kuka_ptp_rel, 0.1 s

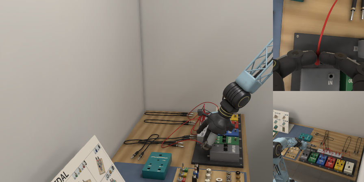R joints -27 3 -7 136 -43 19 137, 574 119 72, 49 -7 -87, 16 -97 16, 3, tips 0 -15 158, 30 95 177, 0 11 160, -30 94 176. Torso joints 320. Base. Camera 241 1500 722, 41 -87 -27, -91 -41 -5

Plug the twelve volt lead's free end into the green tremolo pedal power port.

PTP_REL {A1 1.09, A2 0.87, A3 0.82, A4 -2.30, A5 6.71, A6 4.06, A7 -6.54}
GRIP(0.0)
